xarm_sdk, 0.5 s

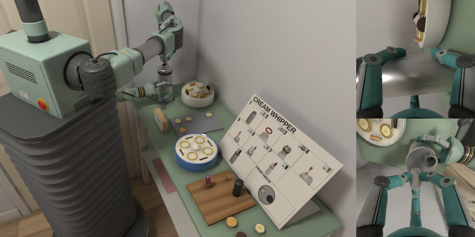R 624 -64 247, 0 0 -100, -64 77 0, 17, tips 0 -17 145, 14 8 145, -14 9 145. L 598 -98 88, 86 -50 -10, -33 -40 -86, 78, tips 0 42 145, 30 -12 144, -55 -36 146. Base. Camera -393 -762 813, 67 40 -62, 52 -85 1
right.set_servo_cartesian([624.1, -63.6, 246.6, 179.7, 0.0, -140.1])
right.set_gripper_position(101)
right.move_thumb(0.0, -16.6, 145.4)
right.move_index(13.9, 8.4, 144.8)
right.move_middle(-14.2, 8.7, 145.2)
left.set_servo_cartesian([597.5, -97.9, 87.8, -96.9, -30.4, -116.4])
left.set_gripper_position(464)
left.move_thumb(0.0, 42.4, 145.4)
left.move_index(30.1, -11.8, 143.7)
left.move_middle(-54.7, -36.2, 146.2)
base.move(0.0, 0.0, 0.0)

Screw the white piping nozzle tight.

right.set_servo_cartesian([624.4, -63.3, 247.1, 180.1, -0.1, -203.4])
right.set_gripper_position(13)
right.move_thumb(0.0, -2.1, 137.7)
right.move_index(-3.0, -1.6, 134.1)
right.move_middle(3.5, -3.2, 133.5)
left.set_servo_cartesian([597.3, -97.7, 87.8, -96.6, -30.3, -116.4])
left.set_gripper_position(376)
left.move_thumb(-1.0, 29.8, 142.8)
left.move_index(2.2, -14.5, 134.5)
left.move_middle(-7.9, -7.9, 137.2)
base.move(0.1, 0.1, 0.0)
